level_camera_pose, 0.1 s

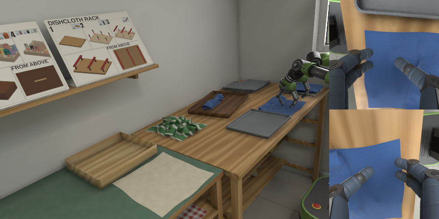R 779 580 1547, 1 100 0, 70 -1 -71, 34, tips 0 -26 145, 12 25 147, -12 25 146. L 649 581 1419, 1 100 0, -70 1 72, 34, tips 0 26 145, 12 -26 146, -12 -25 146. Base. Camera 635, -4 35 94, 99 12 0
R695645637501600500570499429034t500500500i500500500m500500500 L662645605501600500430501572034t500500500i500500500m500500500 B500500500

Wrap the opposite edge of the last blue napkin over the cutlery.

R695650636501600500570499429037t500498501i500501501m500501501 L663650604501600499430501572037t500502500i500499501m500499500
